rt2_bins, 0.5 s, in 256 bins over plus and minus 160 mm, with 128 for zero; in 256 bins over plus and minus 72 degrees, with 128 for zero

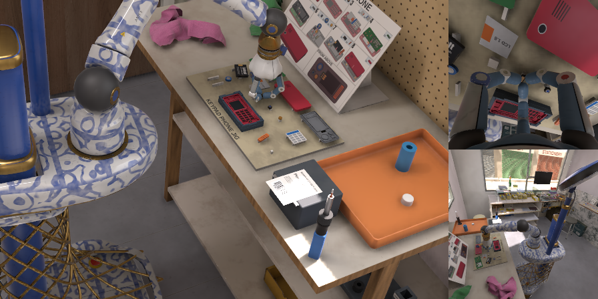R 542 38 21, 0 0 -100, 10 -100 0, 8, tips 0 -12 133, 11 6 134, -10 6 134. Base. Camera -265 -1440 1351, 32 66 -68, 93 -35 10

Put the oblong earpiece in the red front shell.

0 118 128 142 128 128 128 255 128 128 128 128 128 128 128 128 128 128 128 128
